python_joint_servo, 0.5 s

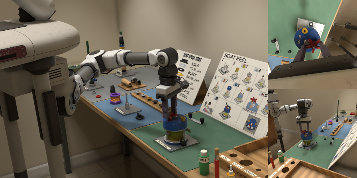R joints -36 97 78 118 78 98 -7, 622 -169 132, 0 0 -100, -97 -22 0, 47. Torso joints 595. Camera -443 -1269 744, 60 74 -31, 76 -65 -8
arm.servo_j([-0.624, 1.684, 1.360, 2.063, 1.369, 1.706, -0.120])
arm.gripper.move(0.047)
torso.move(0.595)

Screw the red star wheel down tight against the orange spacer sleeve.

arm.servo_j([-0.615, 1.689, 1.360, 2.058, 1.360, 1.701, 0.993])
arm.gripper.move(0.037)
torso.move(0.593)
